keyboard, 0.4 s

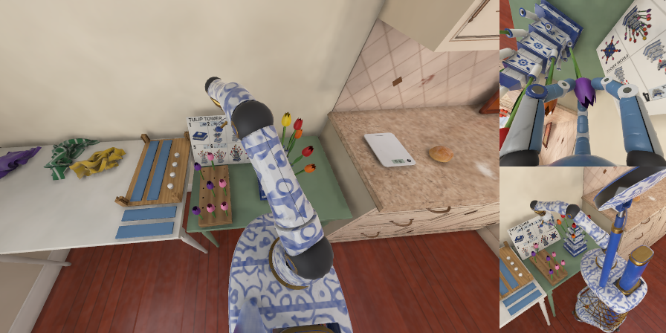R -15 566 587, 45 90 0, -9 4 99, 28, tips 0 -21 147, 20 12 147, -19 11 147. Base. Camera 866, 0 82 57, 100 0 0

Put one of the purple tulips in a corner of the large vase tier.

> d2 f3 s2 x15 index -1 2 0 middle 1 0 -1
